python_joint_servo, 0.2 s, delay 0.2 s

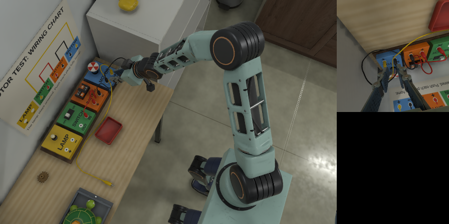R joints 49 45 24 111 -37 -8 1, 602 -234 117, 63 -2 -77, 1 100 -2, 25. Torso joints 389. Base. Camera 237 204 1140, 10 -35 -93, -91 -40 5
arm.servo_j([0.859, 0.779, 0.413, 1.937, -0.643, -0.141, 0.017])
arm.gripper.move(0.025)
torso.move(0.389)
base.move(0.000, 0.000, 0.000)

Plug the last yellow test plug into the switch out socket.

arm.servo_j([0.614, 0.652, 0.435, 1.884, -0.510, 0.396, 0.151])
